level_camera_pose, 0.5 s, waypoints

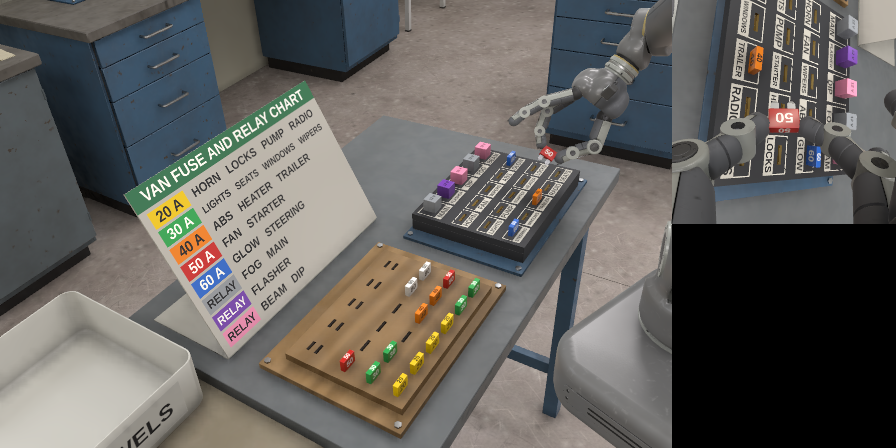R 376 701 1188, -66 72 -21, -71 -52 46, 24, tips 0 -24 175, 30 94 176, 0 23 177, -30 94 176. Camera 799, -5 58 81, 100 9 0
R594675547434572479429448546024t500500500i500500500m500500500r500500500

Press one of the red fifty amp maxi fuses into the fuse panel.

R579675541448585488416447492009t500508498m500487496
